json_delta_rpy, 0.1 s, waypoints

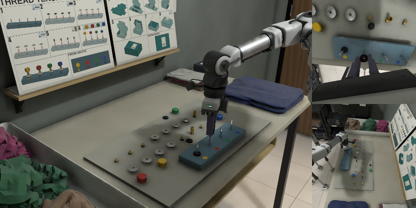R 554 59 99, 1 0 -100, 48 -87 0, 23. Base. Camera -42 793 597, 70 -59 -40, -64 -77 0

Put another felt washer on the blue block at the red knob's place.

{"arm": {"position": {"x": 0.0, "y": 0.0, "z": -2.0}, "rotation": {"roll": 0.2, "pitch": -0.3, "yaw": -0.7}, "grip": 0.17}, "base": {"forward": 0.4, "left": -0.2, "turn_left": 0.0}}
